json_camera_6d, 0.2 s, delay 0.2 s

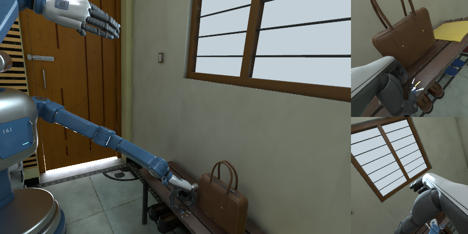R -318 -360 781, 27 19 95, 96 -3 -27, 136, tips 21 -16 175, 30 148 177, 6 149 178, -18 150 173, -40 147 146. L 43 507 1055, 3 99 10, -96 6 -27, 31, tips 22 -30 159, 23 -102 160, 9 -62 105, -14 -57 94, -30 -56 85. Camera 780, 7 -96 -26
{"right": {"position": [-0.318, -0.360, 0.781], "rotation": [0.023, -0.982, 0.186, 0.964, -0.028, -0.266], "gripper": 0.136, "thumb": [0.021, -0.016, 0.175], "index": [0.030, 0.148, 0.177], "middle": [0.006, 0.149, 0.178], "ring": [-0.018, 0.150, 0.173], "little": [-0.040, 0.147, 0.146]}, "left": {"position": [0.043, 0.507, 1.055], "rotation": [0.273, 0.090, -0.958, -0.961, 0.060, -0.268], "gripper": 0.031, "thumb": [0.022, -0.030, 0.159], "index": [0.023, -0.102, 0.160], "middle": [0.009, -0.062, 0.105], "ring": [-0.014, -0.057, 0.094], "little": [-0.030, -0.056, 0.085]}}

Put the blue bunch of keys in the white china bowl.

{"right": {"position": [-0.317, -0.360, 0.781], "rotation": [0.022, -0.982, 0.187, 0.964, -0.029, -0.266], "gripper": 0.136, "thumb": [0.021, -0.015, 0.175], "index": [0.030, 0.148, 0.177], "middle": [0.006, 0.149, 0.178], "ring": [-0.018, 0.150, 0.173], "little": [-0.040, 0.147, 0.146]}, "left": {"position": [0.045, 0.516, 1.060], "rotation": [0.246, 0.080, -0.966, -0.968, 0.064, -0.242], "gripper": 0.027, "thumb": [0.022, -0.032, 0.159], "index": [0.023, -0.100, 0.158], "middle": [0.009, -0.062, 0.104], "ring": [-0.014, -0.057, 0.092], "little": [-0.029, -0.055, 0.084]}}
